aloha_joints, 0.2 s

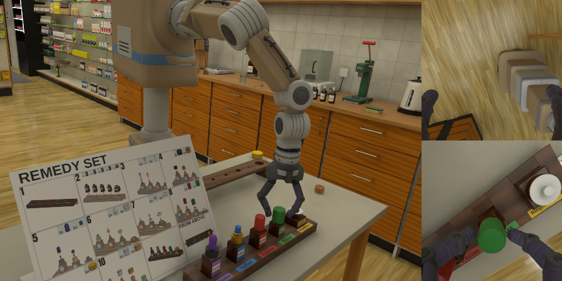R joints 63 98 -118 80 -36 12 101, 99 -675 90, 0 0 -100, 91 -42 0, 38, tips 0 -27 146, 0 27 146. L joints -26 147 34 114 -59 41 -114, 344 322 418, 0 0 -100, 0 -100 0, 126, tips 0 75 146, 0 -74 147. Torso joints 685. Base. Camera -454 -1267 547, 46 82 -33, 88 -47 6
[-0.449, 2.563, 0.592, 1.995, -1.032, 0.711, -1.984, 1.00, 0.000, 0.075, 0.146, 0.000, -0.074, 0.147, 1.102, 1.719, -2.052, 1.392, -0.634, 0.212, 1.765, 0.30, 0.000, -0.027, 0.146, 0.000, 0.027, 0.146, 0.685, 0.000, 0.000, 0.000]

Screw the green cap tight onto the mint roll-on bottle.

[-0.449, 2.563, 0.593, 1.995, -1.032, 0.711, -1.984, 1.00, 0.000, 0.075, 0.146, 0.000, -0.074, 0.147, 1.023, 1.712, -1.990, 1.393, -0.619, 0.223, 1.290, 0.31, 0.000, -0.027, 0.146, 0.000, 0.027, 0.146, 0.685, 0.000, 0.000, 0.000]
